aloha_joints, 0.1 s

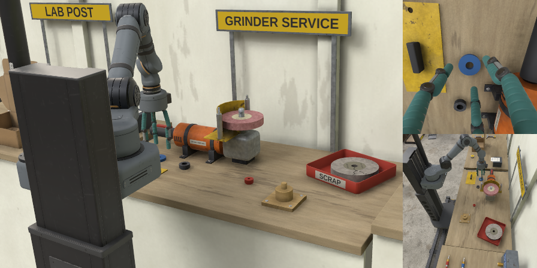R joints -35 10 43 106 -10 36 61, 528 247 59, 0 0 -100, 71 71 0, 71. Torso joints 750. Camera -927 -972 753, 77 54 -33, 55 -83 -6
[-0.607, 0.171, 0.748, 1.841, -0.168, 0.637, 1.064, 0.55, 0.750]

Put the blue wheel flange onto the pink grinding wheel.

[-0.612, 0.176, 0.807, 1.843, -0.150, 0.568, 1.083, 0.57, 0.750]
